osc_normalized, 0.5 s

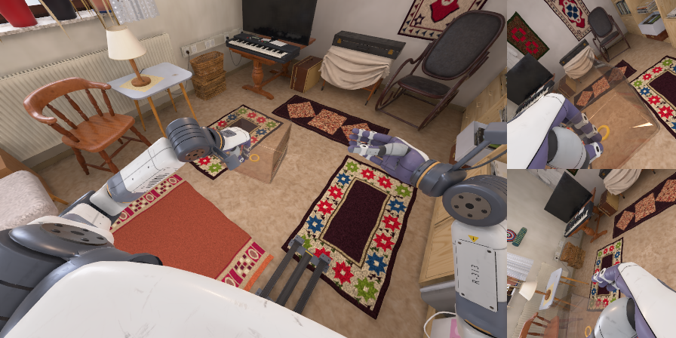R 523 -68 1161, 10 99 -9, 94 -12 -31, 96, tips 15 -12 123, 21 106 124, 4 106 125, -13 107 122, -28 104 102. L 482 208 1036, 24 -8 -97, -93 27 -25, 0, tips 15 -38 124, 20 -51 126, 6 -49 125, -12 -46 121, -28 -49 109. Head 22 50. Camera 122 29 1457, 59 24 -77, 38 -93 0

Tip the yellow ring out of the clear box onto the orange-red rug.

[0.025, -0.200, 0.000, 0.000, 0.000, -0.097, -1.00, 0.000, 0.000, 0.000, 0.000, 0.000, 0.000, 0.000, 0.000, 0.000, 0.000, 0.000, 0.000, 0.000, 0.000, 0.000, 0.123, -0.159, 0.000, 0.000, 0.000, -0.097, 1.00, 0.000, 0.000, 0.000, 0.000, 0.000, 0.000, 0.000, 0.000, 0.000, 0.000, 0.000, 0.000, 0.000, 0.000, 0.000, 0.000, 0.000]
